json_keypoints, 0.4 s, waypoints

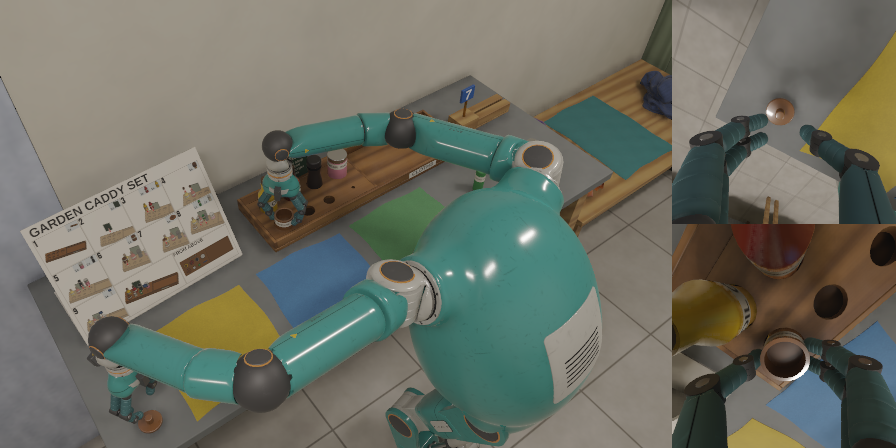R 537 119 885, 0 1 -100, -80 -60 0, 41, tips 0 -29 145, 12 29 146, -12 28 146. L 343 662 910, 1 0 -100, 35 -94 0, 35, tips 0 26 146, 12 -25 146, -12 -25 146. Base. Camera -344 790 2074, 48 -47 -74, -70 -71 0
{"right": {"points": [537.4, 117.9, 1005.1, 561.6, 137.3, 885.2, 512.9, 100.6, 885.0], "thumb": [0.0, -29.3, 145.2], "index": [11.5, 29.2, 146.5], "middle": [-11.5, 28.5, 146.3]}, "left": {"points": [342.0, 661.9, 1029.9, 352.6, 636.4, 910.0, 333.4, 687.4, 909.8], "thumb": [0.0, 26.2, 145.6], "index": [11.5, -25.4, 146.3], "middle": [-11.5, -25.4, 146.3]}, "base": [0.0, 0.0, 0.000]}

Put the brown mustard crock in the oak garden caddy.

{"right": {"points": [538.1, 117.1, 1005.1, 565.6, 139.0, 885.2, 510.3, 97.4, 884.9], "thumb": [0.0, -34.2, 145.5], "index": [11.5, 34.1, 146.6], "middle": [-11.5, 33.3, 146.6]}, "left": {"points": [342.0, 661.8, 1030.2, 350.0, 642.9, 910.3, 335.9, 680.5, 910.1], "thumb": [0.0, 14.4, 143.5], "index": [11.5, -17.5, 145.2], "middle": [-11.5, -17.5, 145.2]}, "base": [0.0, 0.2, 0.000]}
